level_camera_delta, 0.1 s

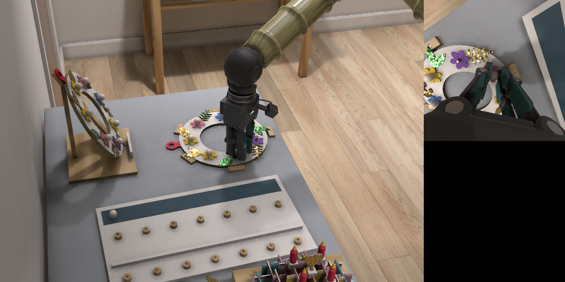R 75 927 1150, 0 100 1, -51 0 -86, 19. Camera 961, 1 62 79, 100 -1 0

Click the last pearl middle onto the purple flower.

R500483500500500500511
